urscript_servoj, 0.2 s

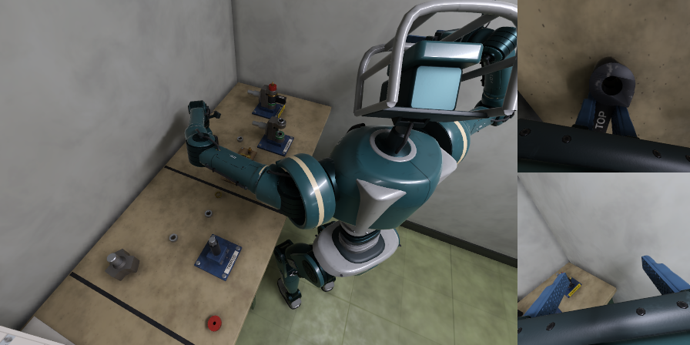R joints 37 83 38 138 -95 98 45, 317 -360 488, 95 -6 -29, -7 -100 -2, 110. L joints 84 36 -101 49 -85 76 -69, 600 347 17, 0 1 -100, -99 -12 -1, 22. Torso joints 435. Base. Camera -191 433 819, 55 -24 -80, -40 -92 0
servoj([0.6464, 1.4504, 0.6657, 2.4048, -1.6566, 1.7075, 0.7905]) # right
rq_move(0) # right
servoj([1.4596, 0.6209, -1.7579, 0.8585, -1.4824, 1.3185, -1.2106]) # left
rq_move(204) # left
set_torso([0.435])
set_base([0.000, 0.000, 0.0000])

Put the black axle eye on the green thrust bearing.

servoj([0.6479, 1.4472, 0.6688, 2.4053, -1.6557, 1.7118, 0.7890]) # right
servoj([1.4819, 0.6366, -1.7575, 0.8923, -1.4843, 1.3367, -1.1584]) # left
rq_move(255) # left
